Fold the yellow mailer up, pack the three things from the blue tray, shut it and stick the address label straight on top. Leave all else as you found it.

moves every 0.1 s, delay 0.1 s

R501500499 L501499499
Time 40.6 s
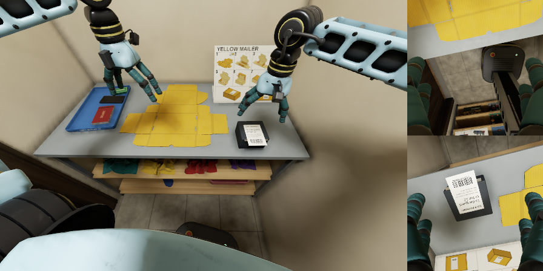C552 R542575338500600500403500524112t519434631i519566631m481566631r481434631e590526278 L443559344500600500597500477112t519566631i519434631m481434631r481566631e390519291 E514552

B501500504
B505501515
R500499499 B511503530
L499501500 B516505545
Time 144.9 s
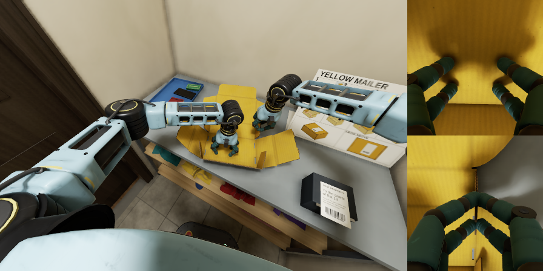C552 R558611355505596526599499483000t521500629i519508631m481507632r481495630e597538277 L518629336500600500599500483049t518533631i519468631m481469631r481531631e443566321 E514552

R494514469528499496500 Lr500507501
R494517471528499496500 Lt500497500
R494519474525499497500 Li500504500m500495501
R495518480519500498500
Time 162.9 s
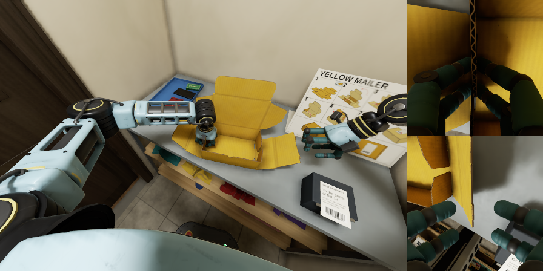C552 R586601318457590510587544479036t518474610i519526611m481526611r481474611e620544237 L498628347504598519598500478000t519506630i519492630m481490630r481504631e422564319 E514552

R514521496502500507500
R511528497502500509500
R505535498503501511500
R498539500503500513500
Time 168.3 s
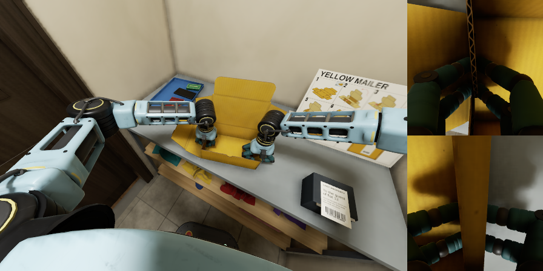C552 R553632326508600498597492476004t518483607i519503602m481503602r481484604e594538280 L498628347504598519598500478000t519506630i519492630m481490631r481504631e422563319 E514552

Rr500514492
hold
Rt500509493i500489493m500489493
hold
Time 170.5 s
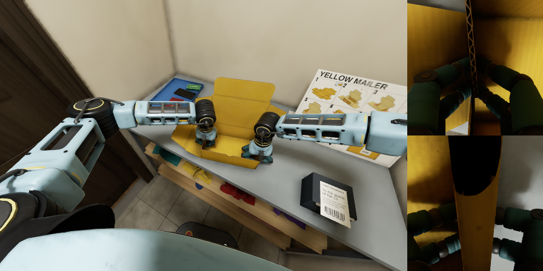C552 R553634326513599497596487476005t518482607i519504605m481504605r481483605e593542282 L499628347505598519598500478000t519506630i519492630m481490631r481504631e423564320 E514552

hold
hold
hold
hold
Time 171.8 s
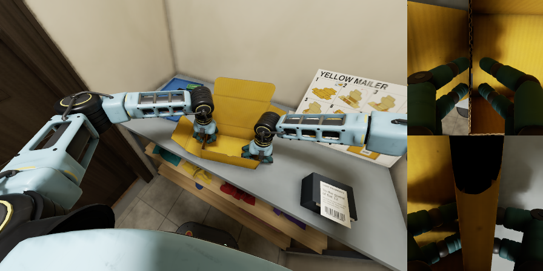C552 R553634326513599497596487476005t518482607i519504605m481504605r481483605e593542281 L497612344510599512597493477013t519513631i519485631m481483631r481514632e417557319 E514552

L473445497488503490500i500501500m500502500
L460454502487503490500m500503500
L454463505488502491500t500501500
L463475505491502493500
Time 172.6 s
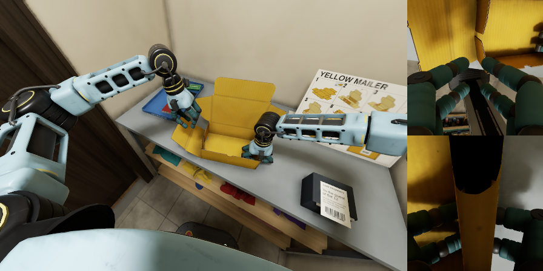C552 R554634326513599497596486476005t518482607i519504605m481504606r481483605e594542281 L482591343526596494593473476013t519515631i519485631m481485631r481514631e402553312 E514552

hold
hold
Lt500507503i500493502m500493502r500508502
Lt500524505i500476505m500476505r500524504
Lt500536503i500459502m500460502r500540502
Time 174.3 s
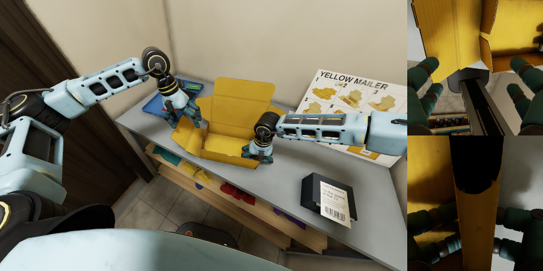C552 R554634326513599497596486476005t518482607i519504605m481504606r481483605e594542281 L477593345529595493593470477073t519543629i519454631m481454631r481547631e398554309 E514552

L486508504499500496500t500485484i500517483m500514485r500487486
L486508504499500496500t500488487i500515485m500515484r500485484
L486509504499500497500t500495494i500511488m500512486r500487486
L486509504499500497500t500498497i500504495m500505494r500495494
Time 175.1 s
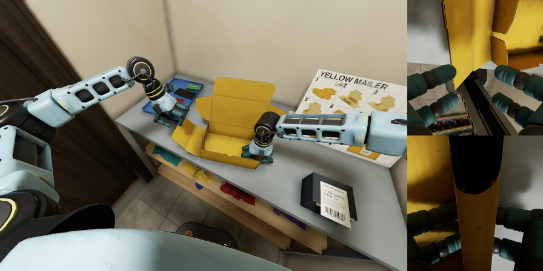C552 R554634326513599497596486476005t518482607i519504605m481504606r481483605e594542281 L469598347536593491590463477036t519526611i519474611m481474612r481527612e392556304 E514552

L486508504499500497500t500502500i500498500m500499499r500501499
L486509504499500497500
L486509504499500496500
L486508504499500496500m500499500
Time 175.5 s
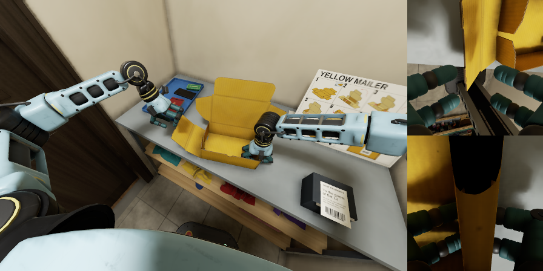C552 R554634326513599497596486476005t518482607i519504605m481504606r481483605e594542281 L464600348540591490589459478035t519526610i519475611m481475610r481526611e389557301 E514552

L486509504499500496500
L485510505499500496500
L485514505499500495500
L486519504498500494500
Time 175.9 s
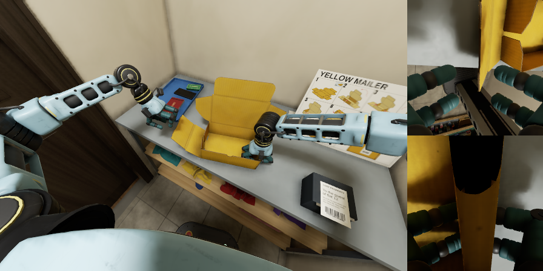C552 R554634326513599497596486476005t518482607i519504605m481504606r481483605e594542281 L459603349544589489586455478036t519526610i519474611m481474610r481526611e386557298 E514552

L490526503498499492500
L495533502498499490500
L500538501497500489500
L505539499497500487500
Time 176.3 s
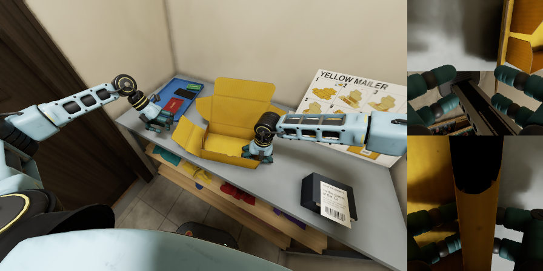C552 R554634326513599497596486476005t518482607i519504605m481504606r481483605e594542281 L456612350553584487581445480036t519526610i519474611m481474610r481526611e384560295 E514552

L516531497496500483500
L526521494495499478500
L534511492494499474500e505514502
L538504491493499473500
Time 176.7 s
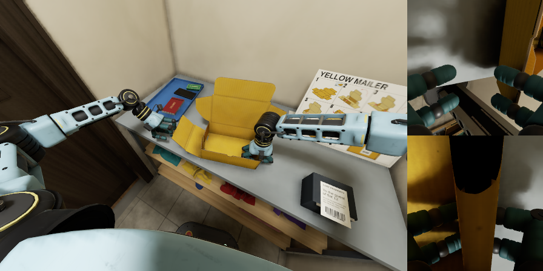C552 R554634326513599497596486476005t518482607i519504605m481504606r481483605e594542281 L462620348569570482568428483036t519526610i519474611m481474610r481526610e386565295 E514552

L540497491494499475500
L540491492495499478500
L539486491497500485500
L539483491
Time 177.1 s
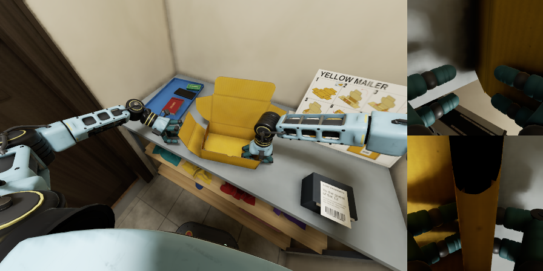C552 R554634326513599497596486476005t518482607i519504605m481504606r481483605e594542281 L473618346583552479550414488036t519526610i519474611m481474610r481526610e387568296 E514552

L540484491500500498500
L541486491501500502500
L542490490501500505500
L541495490502500509500
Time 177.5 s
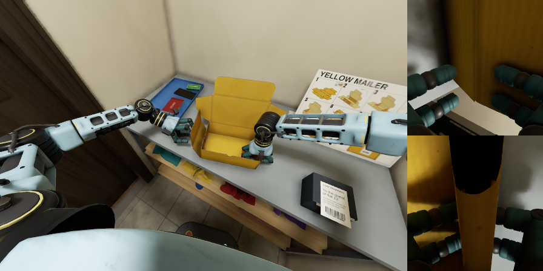C552 R554634326513599497596486476005t518482607i519504605m481504606r481483605e594542281 L485613343584549479548413488036t519526610i519474611m481474610r481526610e390569298 E514552

L539499490503500516500
L534502492505500522500t500501501
L527505494507500528500
L520507496508500530500e526478527
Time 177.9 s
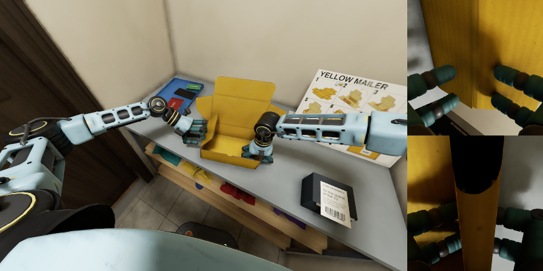C552 R554634326513599497596486476005t518482607i519504605m481504606r481483605e594542281 L497614339573566481564425484035t519525610i519474611m481474610r481526610e396567305 E514552

L514510498509500532500e529477527
Ri500497499 L509512499509500533500e532478526
L505513500509499532500
L503515501508499531500
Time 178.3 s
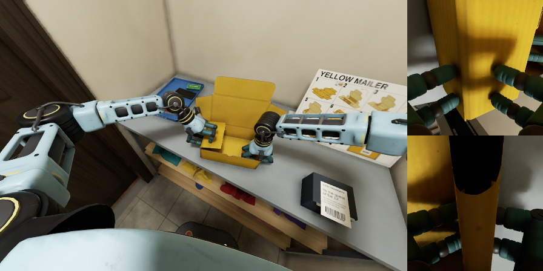C552 R554634326513599497596486476005t518482607i519504605m481504606r481483605e594542281 L499616339551585487582447479036t519526611i519474611m481474610r481526610e403562311 E514552

L502516501507500530500t500501501
L501518501507500528500
L501518501506500526500
L501518501506500523500
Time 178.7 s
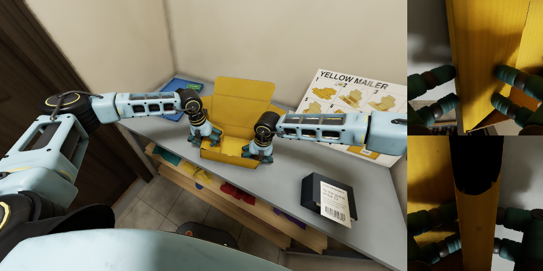C552 R553634326513599497596486476005t518482607i519504606m481504606r481483605e593542281 L499621339524597494594475477037t519527611i519474611m481474610r481526610e414558318 E514552

L500518501505500520500r500501501
L500517500504500516500
L500513500503500511500
hold
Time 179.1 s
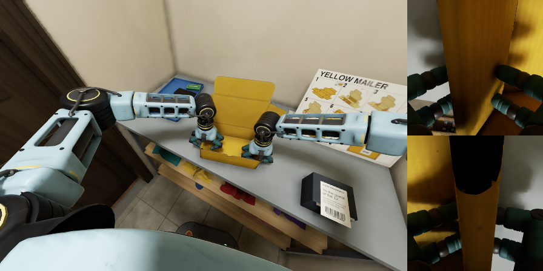C552 R553634326513599497596486476005t518482607i519504606m481504606r481483605e593542281 L499626339504600499597496476038t519527611i519474611m481474610r481526611e424557321 E514552

Lt500499499m500499501
hold
hold
hold
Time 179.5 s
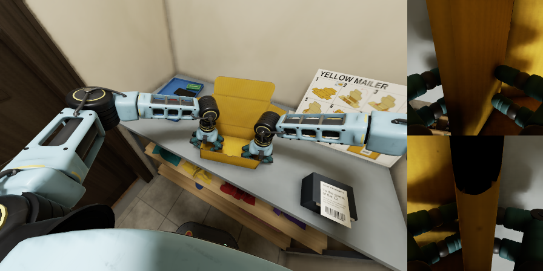C552 R553634326513599497596487476005t518482607i519504606m481504606r481483605e593542281 L498627339500600500597500476037t519526611i519474611m481473611r481526611e426557321 E514552

L500503500m500503498
L499504501
L498505501500500501500m500503498
L498506501500500502500t500497499i500504498m500503499r500495498
L497506501501500503500t500495498i500507497m500505499r500493497
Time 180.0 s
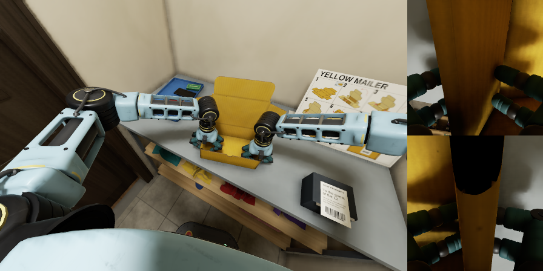C552 R553634326513599497596487476005t518482607i519504606m481504606r481483605e593542281 L498628339500600500597500476036t519526610i519474611m481476609r481526611e426557321 E514552

L497506501501500503500t500497499i500505498m500503499r500495498
L496506501501500503500t500496498i500505497m500505497r500495497
L496506501501500503500t500496498i500505497m500505497r500495497
L496507502501500504500m500505498r500494498
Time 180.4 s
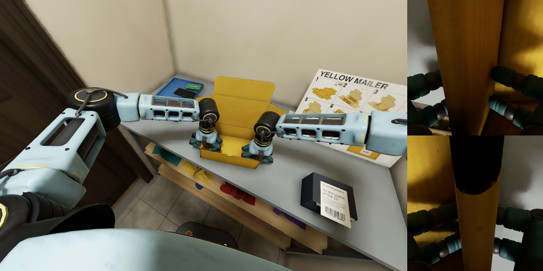C552 R553634326513599497596487476005t518482607i519504606m481504606r481483605e593542281 L497630340497600501597503476025t519521608i519480608m481480608r481521608e427558321 E514552

L495507502t500497499i500504499m500504498r500494498
L495507502500500504500t500496499m500504498
L494508502500500503500i500504499m500505498r500494498
L494508502500500503500i500504499r500494498
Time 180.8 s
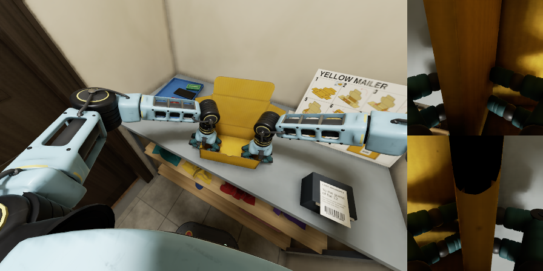C552 R553634327513599497596487476005t518482607i519504606m481504606r481483605e593542282 L496631340494600502597507476021t519520607i519482607m481483606r481520607e428558322 E514552

L494509502t500496498i500505497m500505498r500492497
L494510502
Lt500495498i500506497m500506497r500491496
L494510502
Lt500494497i500507496m500507496r500490496
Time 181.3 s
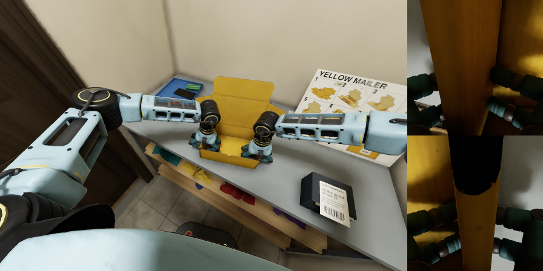C552 R553634327513599497596486476005t518482607i519504606m481504606r481483605e592542282 L495631340492600502597508476021t519520607i519483606m481483606r481520606e428558322 E514552

hold
Lt500493497i500508496m500508496r500489495
hold
L494510502t500492496i500509495m500509495r500488494
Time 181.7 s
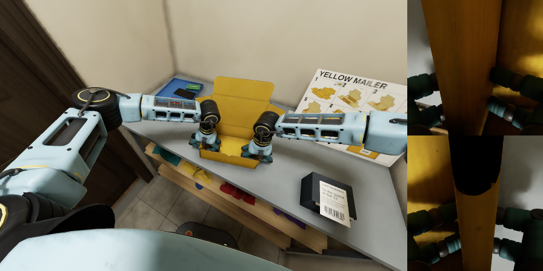C552 R553634327513599497596486476005t518482607i519504606m481504606r481483605e592542282 L495631340493600502597508476020t519520607i519484606m481484606r481520606e427558322 E514552

hold
Lt500491495i500510494m500510494r500487493
L494510502
Li500510493m500510493r500486493
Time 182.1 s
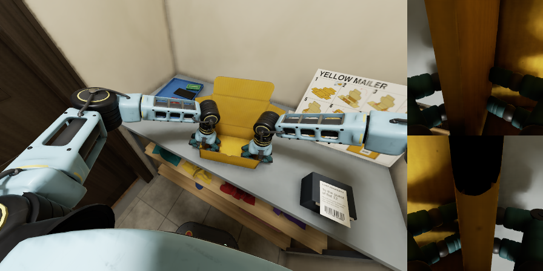C552 R553634327513599497596486476005t518482607i519504606m481504606r481483605e593542282 L495631340493600503597508476015t519517607i519486605m481486605r481517605e427558322 E514552

hold
Lt500494495
L501504500t500491495i500510496m500510496r500488495
L503500500r500489495
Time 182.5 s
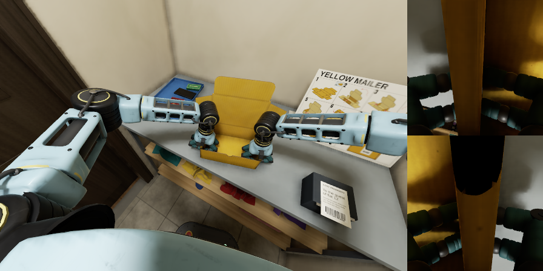C552 R554634326513599497596487476005t518482607i519504606m481504606r481483605e593542281 L494632340492600502597509477006t519513606i519491602m481491601r481511602e428558321 E514552

L503499500t500492495r500488495
L502499500i500509495m500510495r500488494
Li500510494m500510494r500488493
Li500510493m500511493r500488492
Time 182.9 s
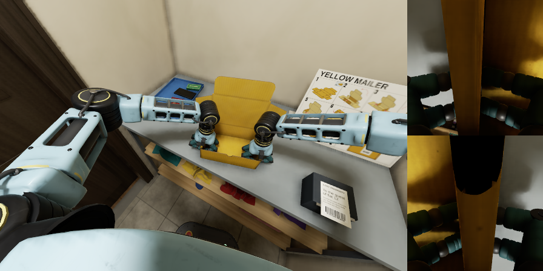C552 R554634326513599497596487476005t518482607i519504606m481504606r481483605e594542281 L494632340492600501597509477004t519511606i519491604m481491604r481511604e428558321 E514552

Lm500511492r500488491
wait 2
L502502500500501498500t500495496i500509494m500509493r500489492
L502502500500500496500t500497497i500506496m500507495r500492494
L502503500500500495500t500498498i500505497m500505497r500493496
L502505500t500499499i500503498m500504498r500495497
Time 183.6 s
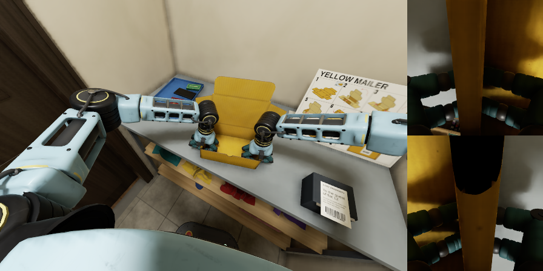C552 R554634326513599497596487476005t518482607i519504606m481504606r481483605e594542281 L495632340494600501597506477004t519512606i519491604m481491604r481511605e427558321 E514552

L502507500t500499500i500502500m500503499r500495498
L502509500500501500500t500499500m500502499r500496498
L501511500i500502500m500502500
L501513499t500499500r500497499
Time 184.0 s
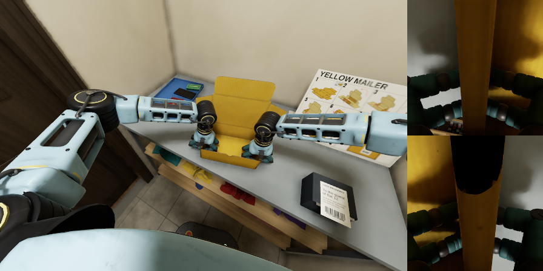C552 R554634327513599497596487476006t518482607i519504606m481504606r481483605e594542282 L495632341496600501597504477005t519512607i519490604m481490603r481511604e426559321 E514552

L501514499t500501500i500502500
L501513499r500498501
Lt500499499i500501501m500501501r500499502
L500512500t500499499
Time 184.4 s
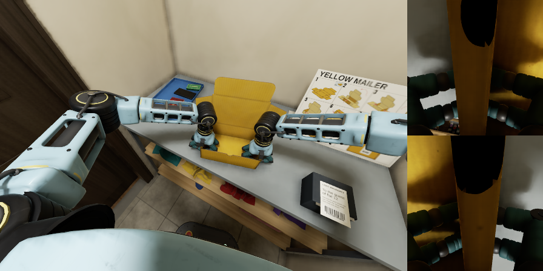C552 R554634327513599497596487476006t518482607i519504606m481504606r481483605e594542282 L495634341496600501597504477007t519512607i519490604m481490604r481511604e426559321 E514552

L500512500
hold
Li500501500
hold
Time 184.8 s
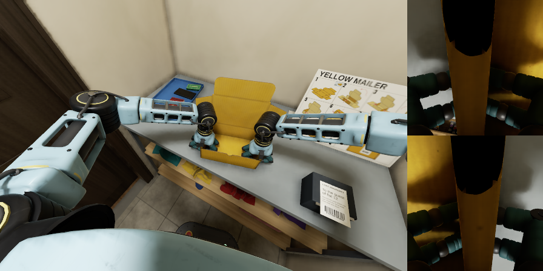C552 R554634327513599497596487476006t518482607i519504606m481504606r481483605e593542282 L495634341496600501597504476007t519512606i519489605m481489605r481511605e426559322 E514552

L500511500
hold
R501511499 L500510500
R500507499 L500506500
R499503500500500500500 L500502500
R499502500500502500500 L502501503500502500500
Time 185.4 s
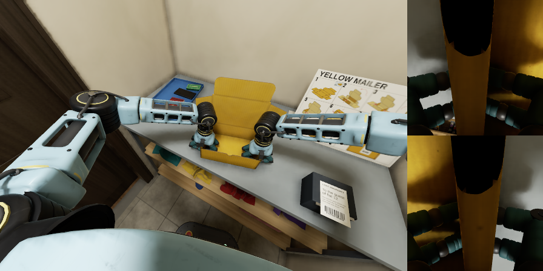C552 R554634327513599497596487476006t518482607i519504606m481504606r481483605e593542282 L495634341496600501597504476007t519512606i519489605m481489605r481511605e426559321 E514552

R500501499500504500500 L503501508500504500500
R500502499500508500500 L505501514500508500500
R500502498500511500500m500496498 L507502520500511500500
R499502498500514500500 L510502525500514500500
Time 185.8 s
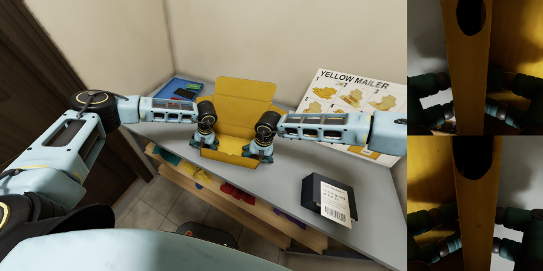C552 R553633326512599496595487471006t518482607i519504606m481504606r481483606e594541280 L496633342496600501596504472007t519512606i519489606m481489606r481511606e427559321 E514552

R499502498500516499500 L512502528500516500500r500498499
R498502499499517499500 L513502530500517500500
R498502499499517500500 L514502531500517500500
R497502500500515500500 L514502528501515500500
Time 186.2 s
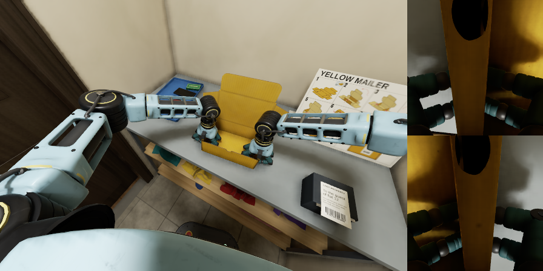C552 R553633325512599494589487456006t518482607i519504606m481504607r481483606e593542281 L499633351497600501590504457007t519512606i519489606m481489606r481511606e433560321 E514552

R497502500500513500500 L512502524501513500500
R498503500500509500500 L509502517501510500500
R498503500500507500500 L506503511500507500500
R498506500 L504506506
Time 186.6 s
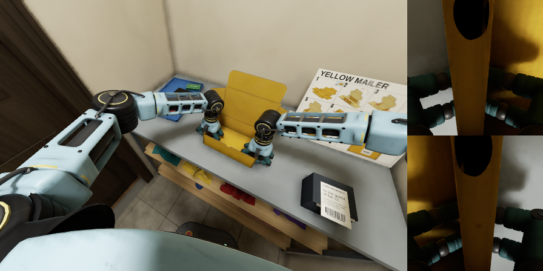C552 R553633325511599492583487446006t518482607i519504606m481504607r481483606e593542281 L502633358497600502584504446007t519512606i519489606m481489606r481511606e438560321 E514552

R498508499 L502508503
R499510499 L501510502t500500501
R499512500 L501511501
hold
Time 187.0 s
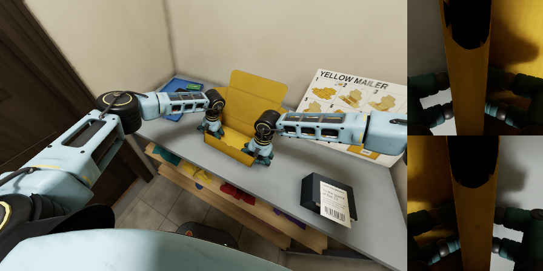C552 R553634326510599493581487443006t518482607i519504606m481504606r481483606e593543282 L503634360497600502582504443007t519512606i519489606m481489606r481511606e440561322 E514552

L500512500t500500499
hold
L500511500
hold
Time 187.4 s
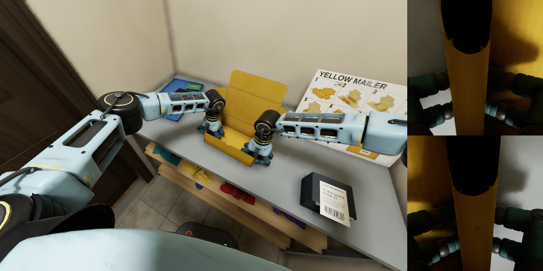C552 R553634327510599493581488443005t518482607i519504606m481504606r481483606e593543283 L503634361497600503582504443007t519512606i519489606m481489605r481511606e441561323 E514552

hold
Rt500501500i500498499m500498499r500501500 Lt500501500i500501500m500501500r500500501
Rt500499500i500499500m500499500r500500501 Lt500505502i500495502m500495502r500505502
Rt500498500i500502500m500502500r500498500 Lt500511503i500489503m500488503r500512503
Rt500496500i500504500m500504500r500496500 Lt500511503i500487504m500487504r500513503
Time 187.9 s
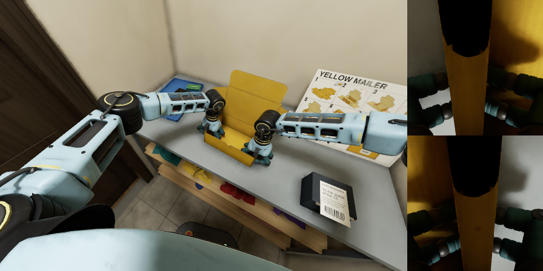C552 R553634327510599493581488443007t518482607i519505606m481505606r481483606e593543282 L503634361497600503582504443013t519515607i519486606m481487606r481513607e441561323 E514552

Rt500493503i500516501m500516501r500492504
Ri500522502m500522502r500492505 Li500495501m500495501
R500511499t500498501i500516502m500516502r500496502
Ri500507502m500507502
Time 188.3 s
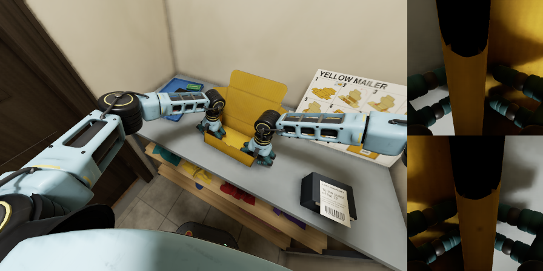C552 R553634327510599493581488443030t518475610i519521608m481521608r481476609e593543282 L503634360498600502582503443033t519524609i519476610m481476610r481524609e441561322 E514552

hold
Rt500499500
Rr500500501
hold
R500506499 L499506501
R500498499 L499498501
R500482500499498499500 L499482500500498501500
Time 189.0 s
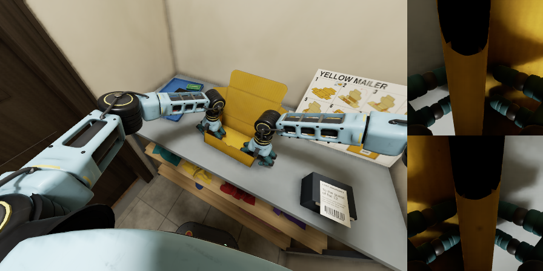C552 R552634326510599493581488443033t518475609i519525609m481525610r481475610e593543282 L503634360498600502582503443033t519525609i519475609m481475609r481525609e441561322 E514552

R500461500500494501500e506477491 L500460500500495500500
R500440499501490502500 L500438498500491500500
R500429497502488503500 L499426496500489499500
R502425493502487504500 L494423495499487499500
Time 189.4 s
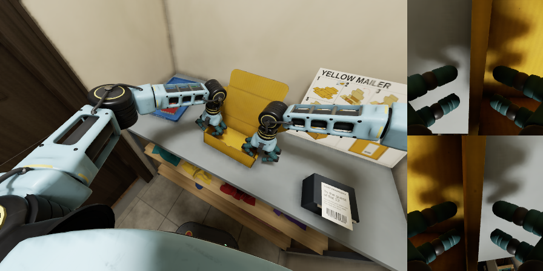C552 R552619325509599494585490449033t518475609i519525609m481525610r481475610e596534276 L503619359498600502586503449033t519525609i519475609m481475609r481525609e437553321 E514552

R506425491502486504500 L486424495499487499500
R511432487501487504500 L479432495498487499500
R514444484501489503500 L474444494499489500500e477473496
R515455482500491503500 L472455493499491500500
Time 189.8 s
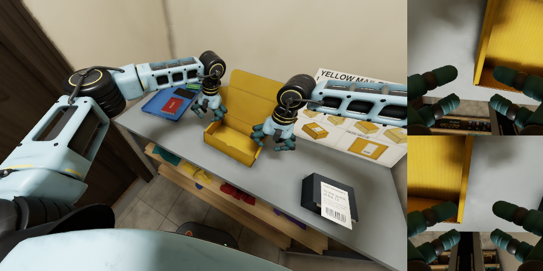C552 R554600323505600497591494460033t518475609i519525609m481525610r481475610e600528270 L499599358499600502592502460033t519525609i519475609m481475609r481525609e433546321 E514552

R515462481500492503500 L471463494499492500500
R516465481500492502500 L472466494499492500500
R516466481500492502500 L472468494498492500500
R516466481501492502500e513494474 L472467494499492500500
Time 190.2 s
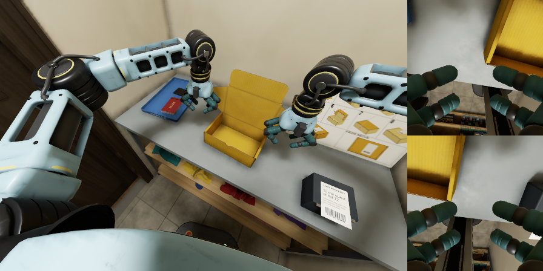C552 R560587317502600499595497469033t518475609i519525609m481525610r481475610e607525259 L490586356499600501595501469033t519525609i519475609m481475609r481525609e423539319 E514552

R516466481501493502500 L471468494499493500500
R513471483500494502500 L476473495499494500500
R509481489 L484482496
L492491498499498500500
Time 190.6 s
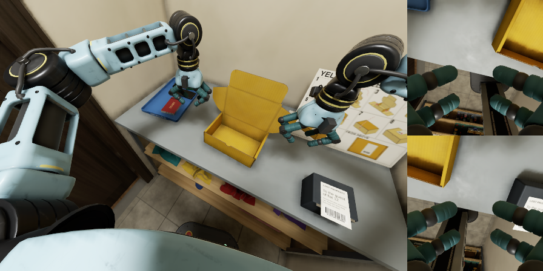C552 R564578312500600500597500475033t518475609i519525609m481525610r481475610e611524252 L482578355500600500597500476033t519525609i519475609m481475609r481525609e417536317 E514552

hold
hold
hold
hold
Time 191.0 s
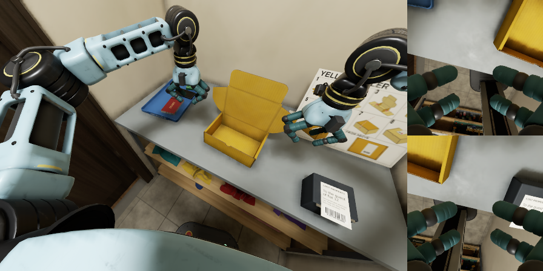C552 R565577312500600499597500476033t518475609i519525609m481525610r481475610e611524251 L482577355500600500597500476033t519525609i519475609m481475609r481525609e417536317 E514552

hold
hold
R499499498
R499499497
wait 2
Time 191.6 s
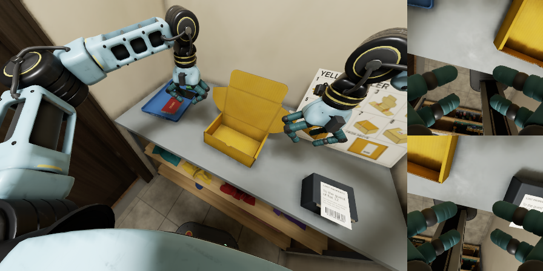C552 R564577311500600499597500476033t518475609i519525609m481525610r481475610e611524251 L482577355500600500597500476033t519525609i519475609m481475609r481525609e417536317 E514552

hold
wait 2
Lt500505507i500495507m500495507r500505507
Lt500517516i500482517m500482517r500518517
Lt500530520i500468521m500468521r500532521
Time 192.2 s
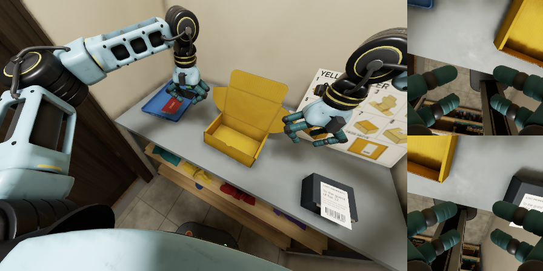C552 R564577311500600499597500476033t518475609i519525609m481525610r481475610e611524251 L482577355500600500597500476036t519526611i519474611m481474611r481526611e417536317 E514552

Lt500533513i500469515m500469515r500531515
Lt500521506i500475506m500476506r500525506
Lt500510500m500487500
Lt500504499i500494499
